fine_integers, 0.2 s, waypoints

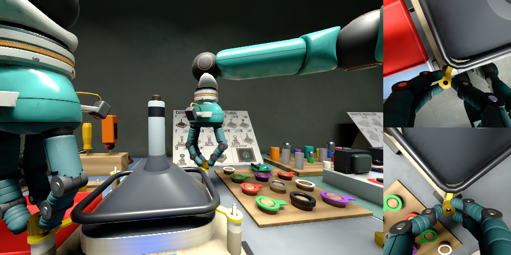R 507 -88 100, 0 0 -100, 60 80 0, 9, tips 0 -14 145, 12 13 146, -12 12 146. L 337 132 100, 1 0 -100, -40 -91 0, 9, tips 0 13 145, 12 -13 146, -12 -12 146. Base. Head -7 2. Camera 183 -11 197, 99 -12 -4, -12 -99 0
50695,-8814,10041,-9886,-29806,52,930,0,-1385,14523,1152,1263,14595,-1151,1247,14644,33732,13158,10046,30722,-6489,113,879,0,1335,14502,1151,-1271,14597,-1152,-1237,14607,0,0,0,-1211,361

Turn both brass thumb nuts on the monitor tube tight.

50607,-8701,10041,-17029,-26375,45,0,0,215,13823,1152,163,14095,-1152,47,14144,33646,13275,10046,28180,-14005,92,0,0,-332,13722,1151,-52,14118,-1151,-21,14149,9,-20,0,-1198,373
